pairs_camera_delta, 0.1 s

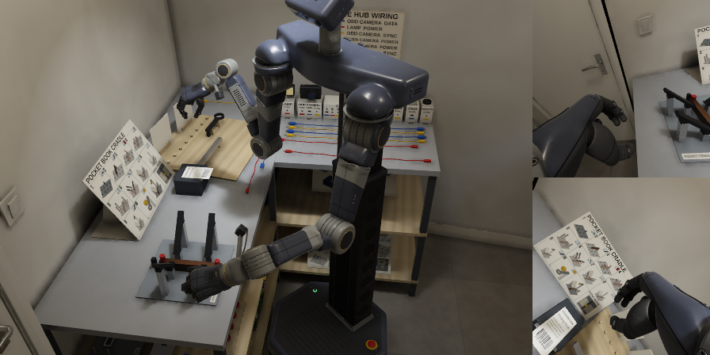R -283 -236 1888, -17 66 73, -98 -2 -21, 22, tips 15 28 125, 24 65 125, 6 66 125, -10 40 66, -22 39 60. L -168 294 1343, -18 52 83, 98 1 20, 38, tips 15 -21 125, 23 -73 126, 6 -74 125, -10 -40 66, -21 -39 59. Base. Camera 1260, -5 -80 -60

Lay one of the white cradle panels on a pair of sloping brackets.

R: position x=-30 y=-3 z=+40 rotation rx=+2.5 ry=+4.0 rz=+1.1 grip=+1 thumb thumb_x=+0 thumb_y=-1 thumb_z=+0 index index_x=+0 index_y=+1 index_z=+0 middle middle_x=+0 middle_y=+1 middle_z=+0 ring ring_x=+0 ring_y=+0 ring_z=+0 little little_x=+0 little_y=+0 little_z=+0 | L: position x=-1 y=+0 z=+0 grip=-1 thumb thumb_x=+0 thumb_y=+0 thumb_z=+0 index index_x=+0 index_y=+0 index_z=+0 middle middle_x=+0 middle_y=+0 middle_z=+0 ring ring_x=+0 ring_y=+0 ring_z=-1 little little_x=+0 little_y=+0 little_z=+0 | base forward=+0 left=+0 turn_left=+0.0
